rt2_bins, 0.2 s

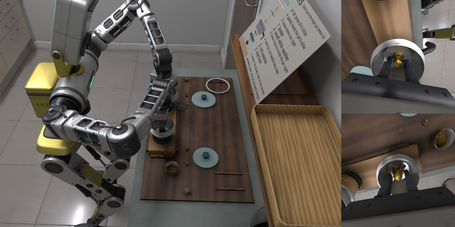R 397 -93 959, 0 0 -100, -6 -100 0, 32. L 395 96 959, 0 0 -100, -90 44 0, 32. Base. Camera 453 -953 1880, -2 71 -70, 100 3 1

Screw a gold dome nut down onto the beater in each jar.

0 128 128 128 128 128 218 180 128 128 128 128 128 193 181 128 128 128
